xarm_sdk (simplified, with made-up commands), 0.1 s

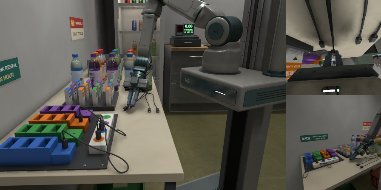R 400 -148 39, 48 57 -66, -77 64 -2, 12. Base. Camera 706 686 357, -38 -87 -30, -92 40 0
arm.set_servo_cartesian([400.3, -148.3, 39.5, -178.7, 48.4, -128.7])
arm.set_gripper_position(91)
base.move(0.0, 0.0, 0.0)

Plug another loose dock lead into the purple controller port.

arm.set_servo_cartesian([420.4, -105.8, 52.4, -175.6, 44.3, -123.8])
arm.set_gripper_position(0)
base.move(0.1, 0.0, 0.0)
